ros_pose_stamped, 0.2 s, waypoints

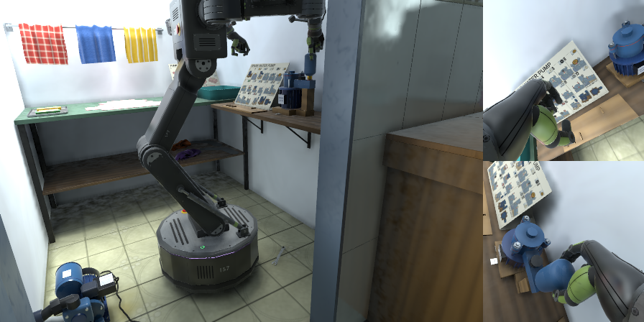R 570 -30 1044, -1 -1 -100, 63 77 -1, 50, tips 11 13 124, 24 78 125, 6 77 125, -10 40 59, -21 40 54. L 346 338 1065, 0 0 -100, -99 -15 0, 20, tips 17 -23 106, 17 -71 107, 6 -44 74, -9 -40 66, -22 -39 60. Base. Camera -316 -1296 1027, 35 88 -32, 93 -38 -3
right_pose: {position: {x: 0.5698, y: -0.0299, z: 1.0440}, orientation: {x: -0.337, y: -0.942, z: 0.007, w: 0.000}}
right_gripper: {position: 0.0499}
right_thumb: {thumb_x: 0.0108, thumb_y: 0.0127, thumb_z: 0.1242}
right_index: {index_x: 0.0239, index_y: 0.0782, index_z: 0.1255}
right_middle: {middle_x: 0.0065, middle_y: 0.0771, middle_z: 0.1247}
right_ring: {ring_x: -0.0098, ring_y: 0.0402, ring_z: 0.0589}
right_little: {little_x: -0.0212, little_y: 0.0398, little_z: 0.0535}
left_pose: {position: {x: 0.3462, y: 0.3379, z: 1.0645}, orientation: {x: -0.759, y: 0.652, z: 0.001, w: 0.002}}
left_gripper: {position: 0.0200}
left_thumb: {thumb_x: 0.0167, thumb_y: -0.0226, thumb_z: 0.1063}
left_index: {index_x: 0.0169, index_y: -0.0713, index_z: 0.1073}
left_middle: {middle_x: 0.0065, middle_y: -0.0438, middle_z: 0.0741}
left_ring: {ring_x: -0.0095, ring_y: -0.0400, ring_z: 0.0662}
left_little: {little_x: -0.0217, little_y: -0.0392, little_z: 0.0596}
base: {forward: 0.0000, left: 0.0000, turn_left: 0.000}

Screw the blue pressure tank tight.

right_pose: {position: {x: 0.5694, y: -0.0278, z: 1.0450}, orientation: {x: -0.509, y: -0.861, z: 0.000, w: -0.004}}
right_gripper: {position: 0.0350}
right_thumb: {thumb_x: 0.0174, thumb_y: 0.0332, thumb_z: 0.1212}
right_index: {index_x: 0.0232, index_y: 0.0706, index_z: 0.1247}
right_middle: {middle_x: 0.0064, middle_y: 0.0710, middle_z: 0.1235}
right_ring: {ring_x: -0.0099, ring_y: 0.0408, ring_z: 0.0578}
right_little: {little_x: -0.0211, little_y: 0.0406, little_z: 0.0522}
left_pose: {position: {x: 0.3463, y: 0.3385, z: 1.0641}, orientation: {x: -0.759, y: 0.652, z: 0.001, w: 0.001}}
left_gripper: {position: 0.0199}
left_thumb: {thumb_x: 0.0167, thumb_y: -0.0228, thumb_z: 0.1062}
left_middle: {middle_x: 0.0065, middle_y: -0.0435, middle_z: 0.0736}
left_little: {little_x: -0.0216, little_y: -0.0392, little_z: 0.0597}
base: {forward: 0.0000, left: 0.0000, turn_left: -0.001}
